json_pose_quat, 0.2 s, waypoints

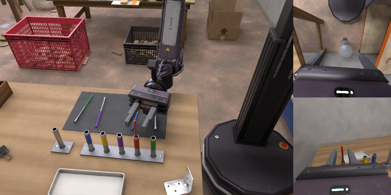R 468 -526 125, 98 -17 1, -17 -98 0, 35. L 443 -29 176, 0 0 -100, 0 100 0, 110. Camera 838 -421 558, -73 -15 -67, -19 98 -2
{"right": {"position": [0.468, -0.526, 0.125], "rotation": [0.063, 0.702, -0.061, 0.707], "gripper": 0.035}, "left": {"position": [0.443, -0.029, 0.176], "rotation": [0.001, 0.000, -1.000, -0.001], "gripper": 0.110}}

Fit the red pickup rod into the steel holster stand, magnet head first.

{"right": {"position": [0.452, -0.524, 0.125], "rotation": [0.058, 0.703, -0.064, 0.706]}, "left": {"rotation": [0.000, 0.000, -1.000, 0.000]}}
